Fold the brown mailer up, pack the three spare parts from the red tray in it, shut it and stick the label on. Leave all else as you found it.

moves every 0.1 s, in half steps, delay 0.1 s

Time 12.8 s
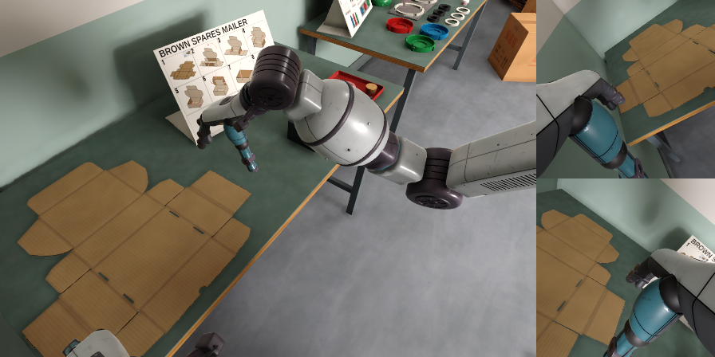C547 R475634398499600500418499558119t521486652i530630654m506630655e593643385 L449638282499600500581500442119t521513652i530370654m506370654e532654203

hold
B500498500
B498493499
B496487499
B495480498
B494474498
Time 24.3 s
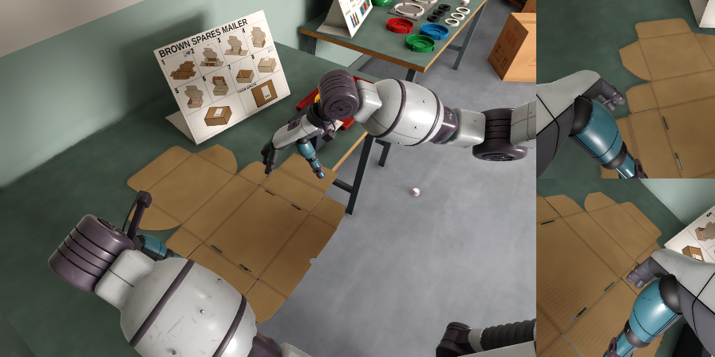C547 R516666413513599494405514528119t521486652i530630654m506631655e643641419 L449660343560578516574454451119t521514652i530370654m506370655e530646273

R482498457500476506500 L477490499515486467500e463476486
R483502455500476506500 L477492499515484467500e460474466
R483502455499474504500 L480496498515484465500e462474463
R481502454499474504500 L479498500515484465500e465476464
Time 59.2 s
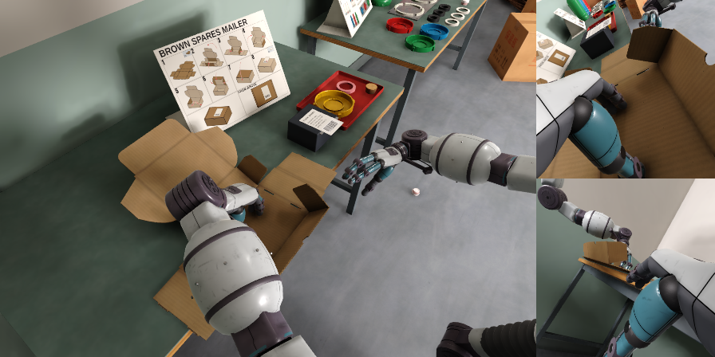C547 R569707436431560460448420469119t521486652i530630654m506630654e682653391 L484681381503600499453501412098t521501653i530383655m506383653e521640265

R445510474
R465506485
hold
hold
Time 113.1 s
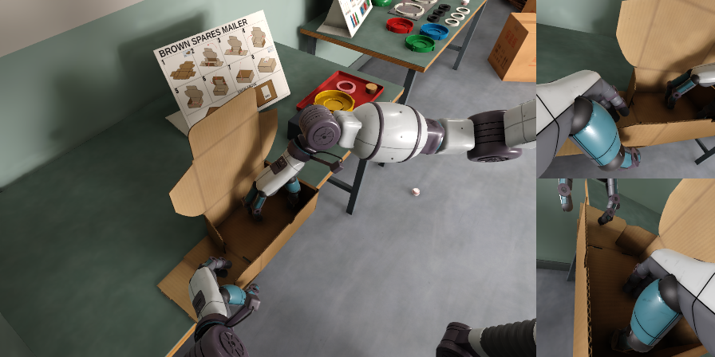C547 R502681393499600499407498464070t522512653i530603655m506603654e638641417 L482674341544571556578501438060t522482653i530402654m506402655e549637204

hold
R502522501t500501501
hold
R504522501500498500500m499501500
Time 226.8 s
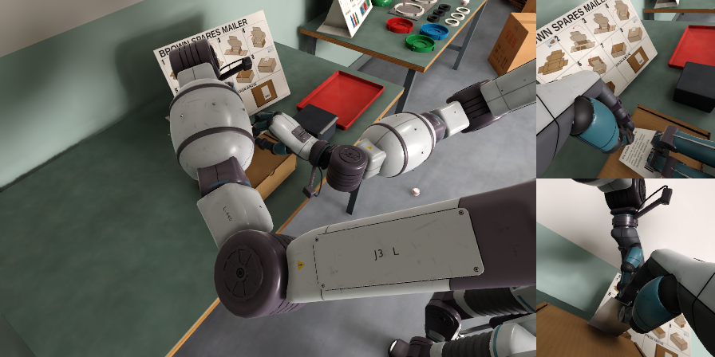C547 R492648425433556550459417538000t522550652i530566654m506568653e639640447 L479645438528596491517486403000t521451653i530436654m506437654e498613311

R511526491 L512532487
R509530492 L511536491
R508530494e504504493 L508534494
R508530494e504502495 L508534494
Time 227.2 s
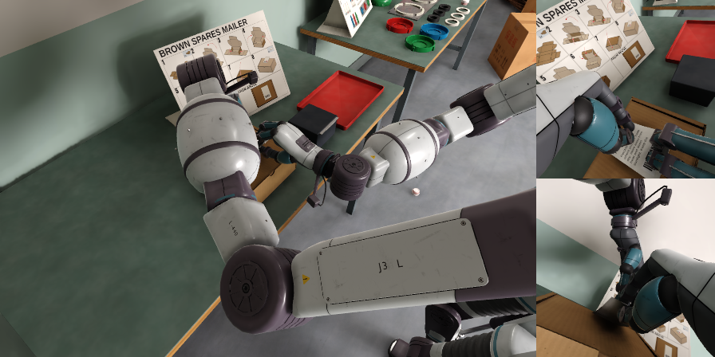C547 R494653423433556550459417538000t522550652i530566654m506568653e642642445 L481651436528596492518486402000t521451653i530436654m506437654e500617308

R505518497 L506532496
L503530497
L503530499
L502528501
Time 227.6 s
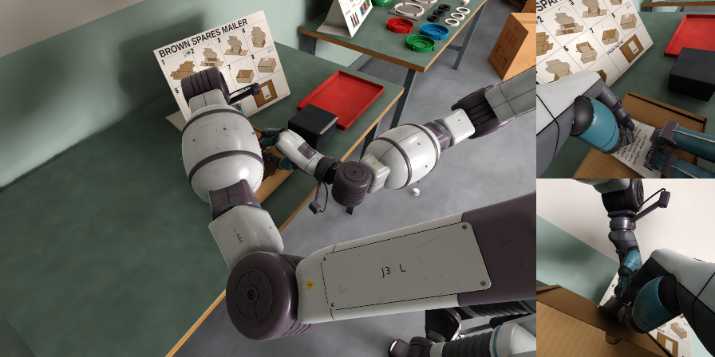C547 R495657422433556550459417538000t522550652i530566654m506568653e642642444 L483657435528596492518486402000t521451653i530436654m506437654e502619307

L500528500
L501530498
L499528496
Lt500496499i500503499
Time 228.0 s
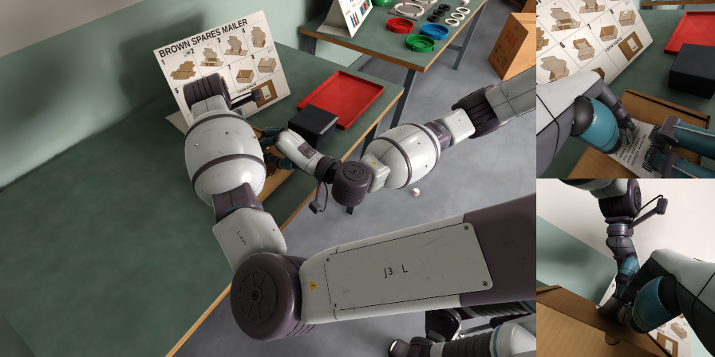C547 R495657422434556550459417538000t522550652i530566653m506568654e642642444 L483661435528596492517487402000t522451653i529436654m506442651e504620307

L499524496t501493498i500504499m499496503
hold
hold
Rt500507498i500496498m500497499
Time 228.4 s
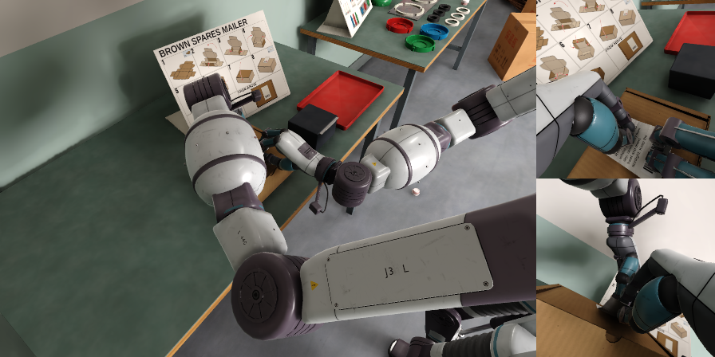C547 R496657422434556550459417538000t522550652i530566653m506568654e642642444 L483661436528596492517487402000t522452653i530437654m506443650e504620307

R497494501t500502500i500498500m500499500
R497492501t500499500i500501500m500501500
R497492501
R498494499i500502500m500501500
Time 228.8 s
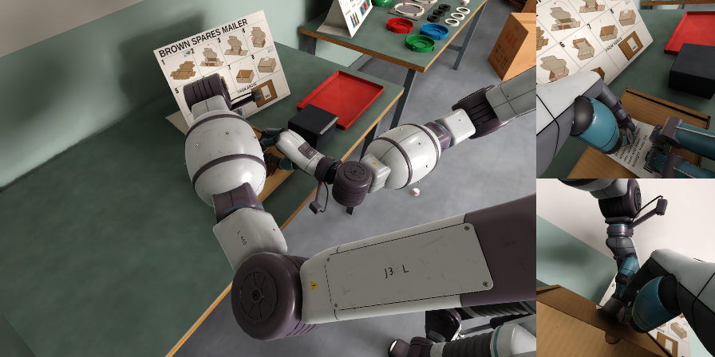C547 R495657422434556550459417538000t522549653i530566654m506568654e642642444 L483661436528596492518487402000t522452653i530437654m506443650e504620307

R498494499t500500499i500502500m500502500
R498494499t500499499i500504500m500504500
R500494500t500494499i500507500m500507500
R506494494t500493500i500508501
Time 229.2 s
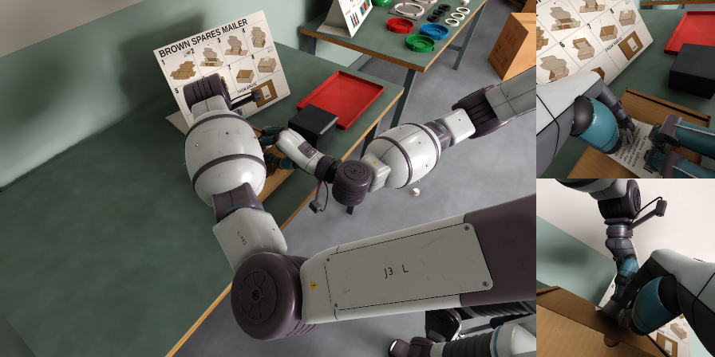C547 R495656422434556550459417538004t521545653i530568653m506570654e642642444 L483661436528596492517487402000t522452653i530437654m506443650e504620307

R512496489t500494500m500504501
R518496483t500497500m500502501
R521496481 Lt500493498
R523498480t500501499i500501500
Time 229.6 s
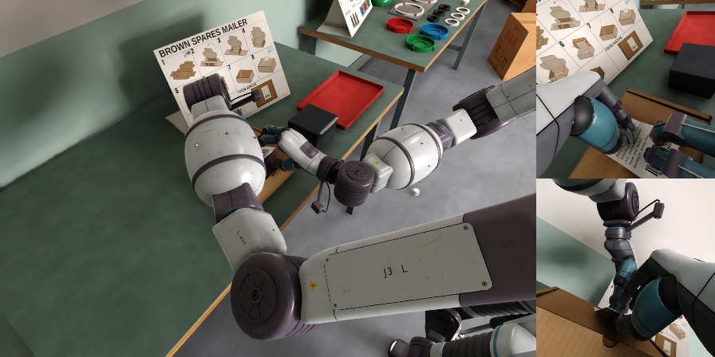C547 R497655421433555550459417538020t522536653i530576654m506576654e643642444 L483661435528596492517487402000t522452653i530438654m506443650e504620307

R523500480e511504499
R524498478t499503499e511504499
R521498480e511504497
R516498484t499503499e510502495
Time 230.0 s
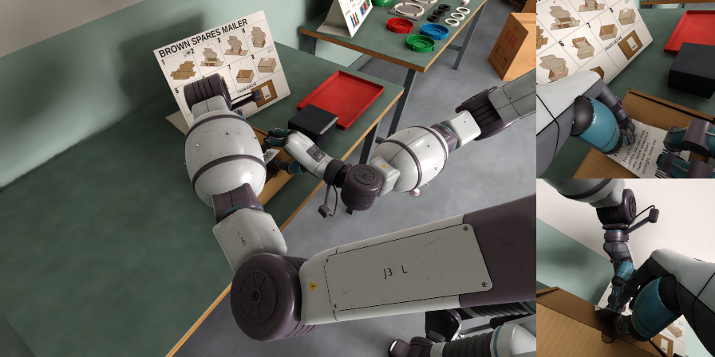C547 R501655418433555550459417538021t522536653i530577654m506577655e646643444 L483661435528596492518486403000t523453653i530439654m506444650e503620307

hold
Rt499503499
hold
Rt500503500
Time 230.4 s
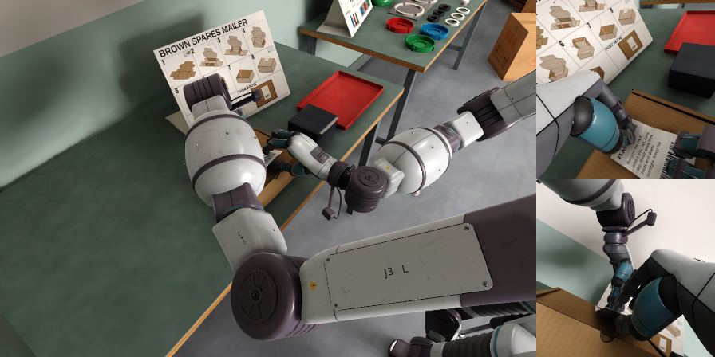C547 R502655416433555550459417538019t521537653i530577654m506577655e647643443 L483661435528596492518486403000t523453653i530439654m506444650e503620307

R505500497
R505502497t500500501
R505504497
R506504496
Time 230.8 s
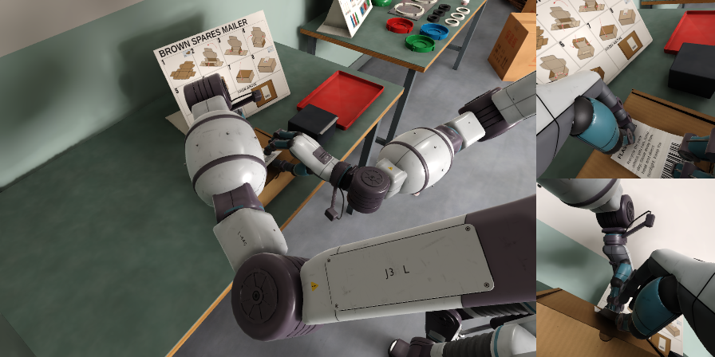C547 R504655415433555550459417538017t521540653i530577654m506577655e647643443 L483661435528596492518487402000t522453653i530439654m506443650e504620307

R506504496
R506502496
R503502497
hold
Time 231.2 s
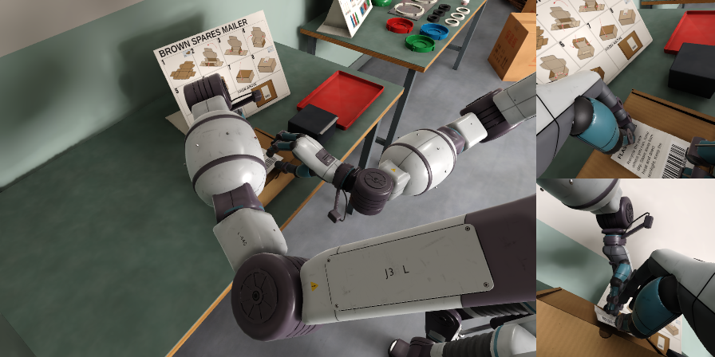C547 R505655414433556550459417538018t521539654i530577654m506577655e648644443 L483661435528596492518487402000t522453653i530439654m506443650e504620307

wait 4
R497502503
hold
hold
R511502531
R527500561e539476542
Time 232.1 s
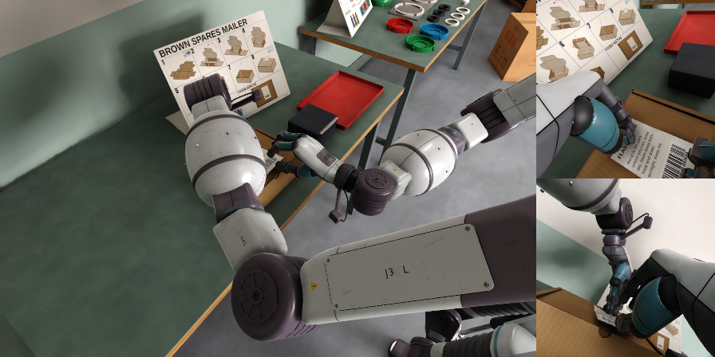C547 R506655414433556550459417538018t521539654i530577654m506577655e649644443 L483661435528596492518487402000t522453653i530439654m506443650e504620307

R539500582e552466554
R536500577e550466547
R522512549e532480525
R506522521e511494506
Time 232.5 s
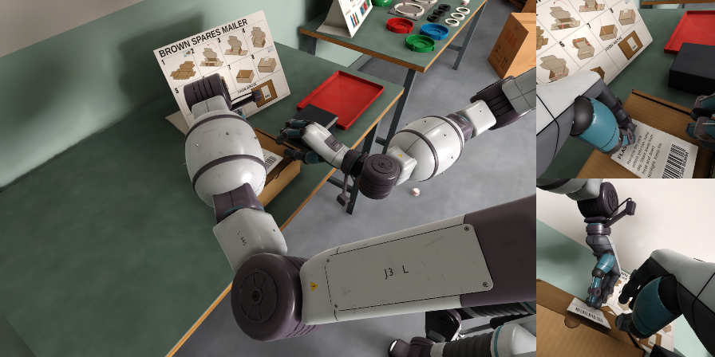C547 R512654427433556550459417538018t521539654i530577654m506577655e658638451 L483661435528596492518487402000t522453653i530439654m506443650e503620307

R495532503
R493528502 L499524496
R495520503 L510524488
L521522480
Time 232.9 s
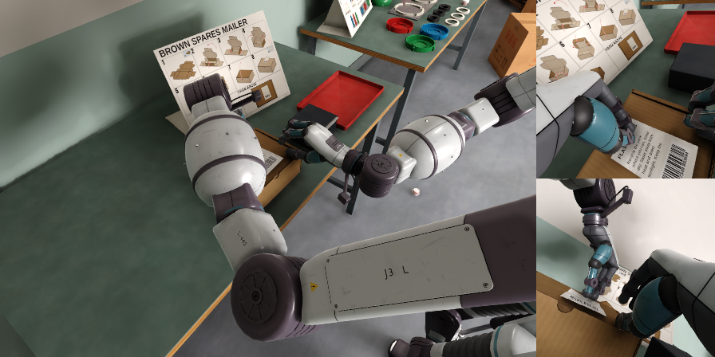C547 R513658429433556550459417538015t521542653i530577654m506577655e659638452 L483661435528596492518487402000t522453653i530438654m506443650e503620307

Rt500494501 L530522472
R497508503t500493501 L533522469i500503499e506512462
Rt500491501 L533522471
Rt500490501 L531520470
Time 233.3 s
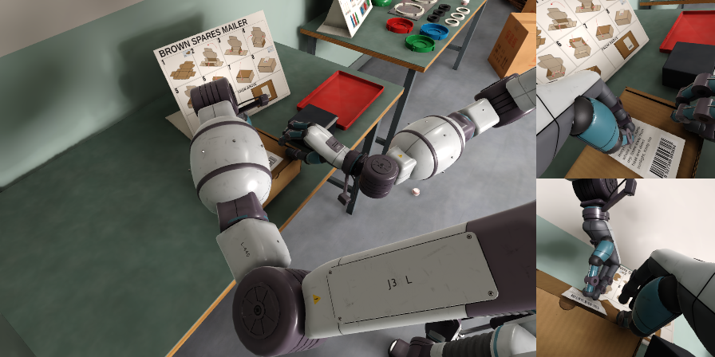C547 R513659429434556549459417538012t521544652i530577654m506577655e659638452 L487661431527596493518487402000t521452653i530438654m506442650e504622302

Rt500489502 L532520472499502497500
Rt500489502 L533520471m500496503
Rt500488502 L534520471
Rt500487502 L534520471
